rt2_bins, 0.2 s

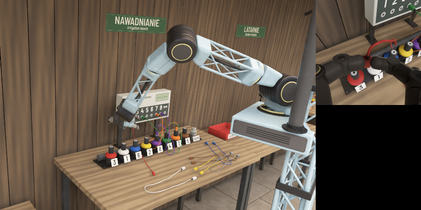R 838 143 281, 62 -59 -51, -70 -71 -4, 7, tips 0 -17 157, 30 96 176, 0 13 159, -30 95 176. Camera -219 1374 868, 53 -80 -28, -82 -57 8

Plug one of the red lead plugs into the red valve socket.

0 128 128 128 128 128 128 255 128 128 128 128 128 128 128 128 128 128 128 128
